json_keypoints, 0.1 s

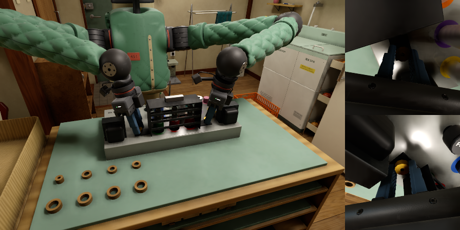R 729 -93 83, 12 21 -97, -88 48 0, 22. L 728 150 81, -11 -21 -97, -88 48 0, 24. Base. Camera 1303 -129 470, -83 22 -51, 25 97 0
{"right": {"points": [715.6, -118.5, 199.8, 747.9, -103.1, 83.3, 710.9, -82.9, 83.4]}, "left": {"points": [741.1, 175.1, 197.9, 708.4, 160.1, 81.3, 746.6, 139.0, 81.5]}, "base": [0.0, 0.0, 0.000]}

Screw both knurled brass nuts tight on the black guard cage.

{"right": {"points": [717.3, -119.3, 200.4, 755.0, -104.2, 83.9, 702.5, -81.4, 83.9]}, "left": {"points": [738.4, 176.7, 198.3, 700.3, 161.5, 81.7, 754.3, 138.3, 81.9]}}
